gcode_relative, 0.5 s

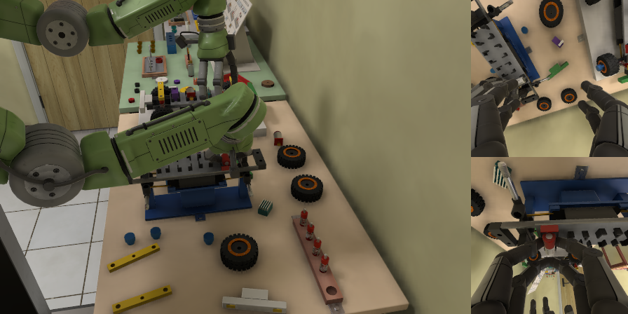R 485 67 157, -1 65 -76, -100 0 1, 12, tips 18 -14 145, 18 14 146, -18 4 145, -18 -5 145. L 495 186 249, 9 -5 -99, 43 90 0, 100, tips 18 58 147, 18 -58 147, -18 -58 147, -18 58 147. Base. Camera 384 -670 670, 14 80 -58, 99 -17 0

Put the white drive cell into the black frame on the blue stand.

T1 G91 G1 X-0.4 Y-0.5 Z-0.4 A1.2 B0.0 C0.1 S14.5
T1 M100 (thumb) 0.0 -30.3 17.9
T1 M100 (index) 0.0 43.4 29.4
T1 M100 (middle) 0.0 40.0 31.0
T1 M100 (ring) 0.0 -40.1 31.0
T2 G91 G1 X0.0 Y0.0 Z0.0 A0.0 B0.0 C0.0 S100.2
